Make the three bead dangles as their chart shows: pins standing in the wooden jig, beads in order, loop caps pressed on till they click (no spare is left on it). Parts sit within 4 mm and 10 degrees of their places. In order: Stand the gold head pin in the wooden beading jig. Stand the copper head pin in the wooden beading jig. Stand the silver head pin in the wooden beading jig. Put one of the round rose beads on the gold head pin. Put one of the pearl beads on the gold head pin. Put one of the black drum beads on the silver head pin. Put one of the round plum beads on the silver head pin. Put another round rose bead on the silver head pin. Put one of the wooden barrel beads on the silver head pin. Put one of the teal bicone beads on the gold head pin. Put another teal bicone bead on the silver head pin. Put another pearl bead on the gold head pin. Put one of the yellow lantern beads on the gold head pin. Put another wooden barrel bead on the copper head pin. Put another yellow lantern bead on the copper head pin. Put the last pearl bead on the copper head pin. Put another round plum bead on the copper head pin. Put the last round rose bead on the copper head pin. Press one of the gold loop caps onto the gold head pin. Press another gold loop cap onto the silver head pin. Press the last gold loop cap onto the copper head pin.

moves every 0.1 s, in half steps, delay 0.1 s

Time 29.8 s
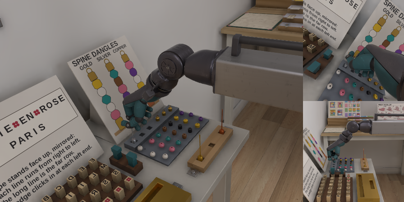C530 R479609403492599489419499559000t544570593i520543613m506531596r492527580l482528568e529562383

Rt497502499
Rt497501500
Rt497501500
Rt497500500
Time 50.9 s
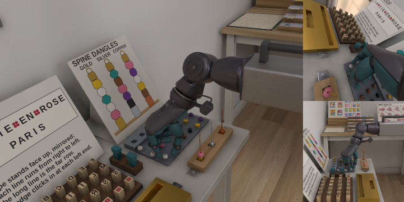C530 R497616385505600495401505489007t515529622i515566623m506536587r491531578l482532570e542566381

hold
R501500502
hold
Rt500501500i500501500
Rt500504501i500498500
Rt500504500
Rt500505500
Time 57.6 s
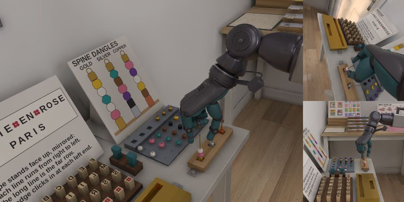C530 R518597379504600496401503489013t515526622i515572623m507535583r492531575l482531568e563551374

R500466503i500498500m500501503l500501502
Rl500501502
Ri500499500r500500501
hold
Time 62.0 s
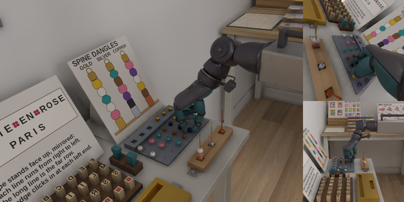C530 R515617410505600495400505500000t516540622i516564622m506536586r491531577l482532569e559567399

Rm500498496r500499496l502499496
Rm500498496r500499496l501499496
Rt500508497m500498496r500499496l501499496
Rm500498496r500499496l501500496
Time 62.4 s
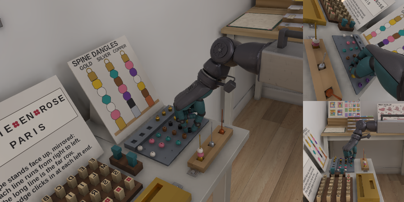C530 R515617410505600495400505500000t516541622i516562622m506535584r492530573l483531564e559567399

Rm500498496r500499496
Rm501499496r500499496l500500498
R501496502m501499496r500499496l500500498
R501486502
R502470499m500499496r500500497l500501499
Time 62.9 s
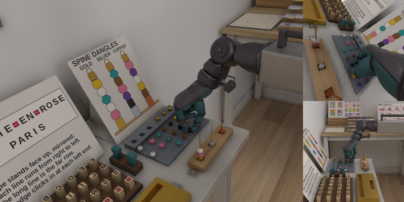C530 R515616410505600495400505500000t516541622i516562622m507534580r492528568l483530559e559566399

R506452495
R516434481m500499496r500501498
R528422464t501508497m500499496r500501498
R539422451
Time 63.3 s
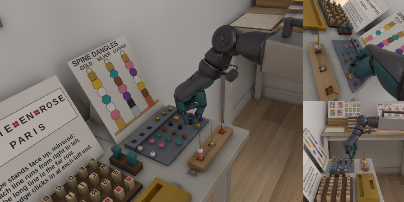C530 R517605407505600495400505500000t515541622i516562622m507534577r492529566l483531558e562555395

R543434448m500499496r500500498
R540462450
R535488459
R522498476
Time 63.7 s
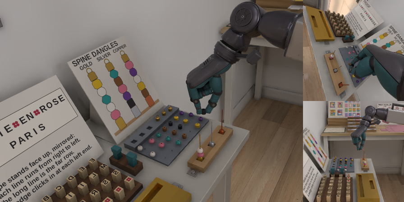C530 R525595397504600495400504500000t515541622i516562622m507533573r492529565l483531558e568548387

hold
hold
hold
R502502496498500504500
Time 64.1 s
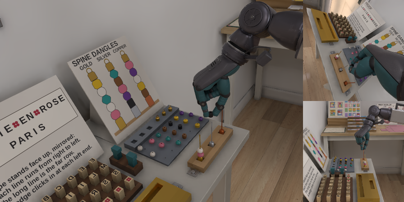C530 R527594394505600495400505500000t515541622i516562622m507533573r492529565l483531557e571548384

R506502491499500508500
R509502488498500511500
R509502488497500510500
R504506495499500506500
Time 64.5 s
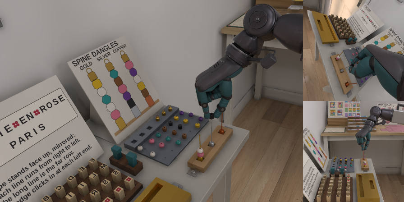C530 R528595392499600494400499500000t515541622i516562622m507533573r492529565l483531557e575550382

R498508501
R495508504
R495508504
R498510504
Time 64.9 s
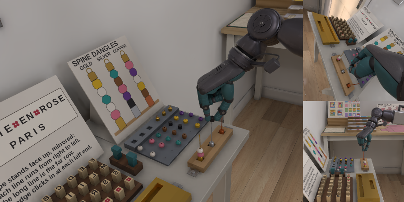C530 R528596391497600494400497500000t515541622i516562622m507533573r492529565l483531557e574552382

R502514503
R504528502
R503540500
R501546502
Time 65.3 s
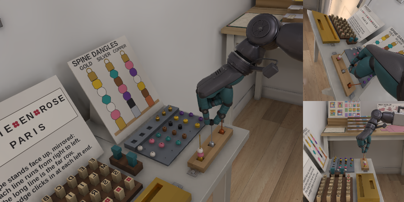C530 R528601391497600494400497500000t515541622i516562622m507533573r492529565l483531557e575556382

R501548502
R501544502
R501538502
R501522502
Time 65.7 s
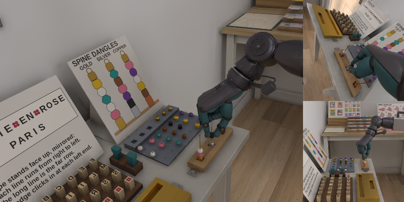C530 R528610391497600494400497500000t515541622i516562622m507533573r492529565l483531557e575564382

R501508502
Rt502508497m500500499
hold
Rt502506498i500496499
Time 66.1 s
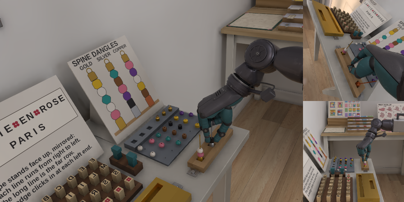C530 R528612391497600494400497500000t515541622i516562622m507533572r492529565l483531557e575565382

Rt500502500i500499500r500500499
R501502502t499500500i500501500m500500501r500500501
Rt499499500r499500500
Ri500501500r500500499
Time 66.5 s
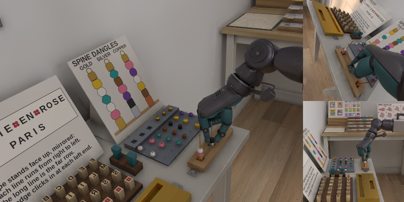C530 R528613391497600494400497500000t515540622i516564622m507533572r492529566l483531558e575565382

Rt500499499i500501500r500500499
R500498503t500497499i500503500
R500494503t500491500i499506501m500501503r500500503l500500503
R501486502t500487500i499508500m500502505l499500505
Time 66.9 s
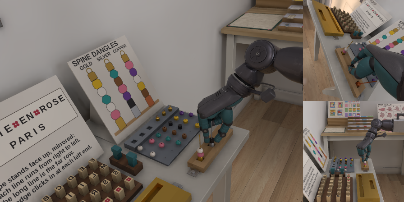C530 R528612391497600494400497500000t515538621i516565623m507533573r492529566l483531558e575564382

R501470502i499505500m500502509r499502509l500500508
R501454502t500494500m500501506l500500505
R500440503i500499500m500501504r499502506l501500506
R500430503i500499500m500501503r500501503l500500504
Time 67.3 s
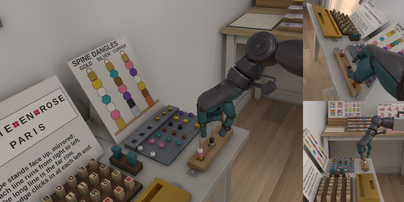C530 R528605391497600494400497500012t515526621i515571623m507535581r492530574l482531565e575557382

R501438502r500501503
R501454502m499501503l500501502
R501476502l500501502
Rm500500502
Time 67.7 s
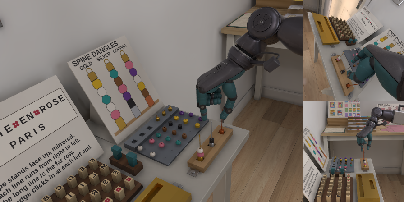C530 R528594391497600494400497500013t515525622i515570623m507536584r492531578l482531568e575550382

Rm500500502l500501502
hold
R500500507t500501500i500499500
R497502527500498500500t500504501i500495500
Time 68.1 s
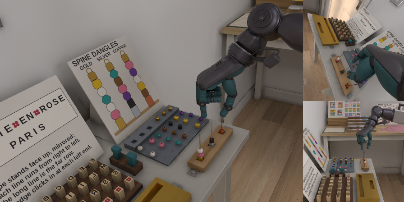C530 R528593391497600494400497500013t515525622i515570623m506536586r491532578l482532570e575549382

R495504551499498498500t501507499i501492499m500500499r500499498l500500499
R492512573499496496500t500500501i500499500m500500501r500500499l500500501
R493522588501496494500t500501500i500499500l500500501
R492538586502496496500t501509498i501493499m500500499r500499498l501500500
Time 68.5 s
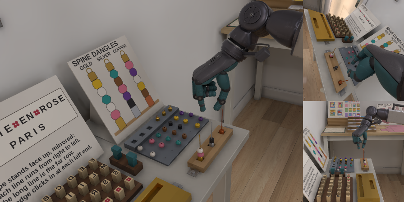C530 R526595403500600493400500497007t515529622i515565623m506536586r491532578l482532570e572549391

R494550579502496496500t500501500i499500500m500501500r500499500l500500501
R492556570502494493500i500502500
R495556561m500500501l500501501
R497550542502498496500
